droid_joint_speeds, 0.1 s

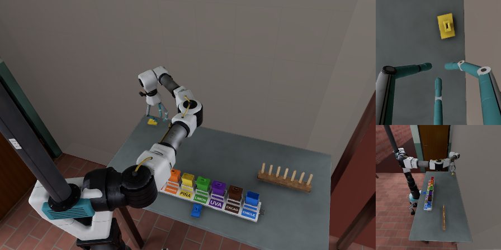R joints 87 33 -87 61 -99 87 -89, 692 -212 96, 7 -7 -99, 46 -88 10, 32, tips 0 -22 200, 19 11 199, -19 11 199. Torso joints 377. Base. Camera -440 -394 1131, 71 2 -70, -5 -99 -8

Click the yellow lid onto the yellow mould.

[-0.08, -0.56, 0.02, -0.91, -0.02, -0.20, -0.67, 0.82, 0.000, 0.000, 0.000, 0.000, 0.000, 0.000, 0.000, 0.000, 0.000, 0.000, 0.000, 0.000, 0.00]
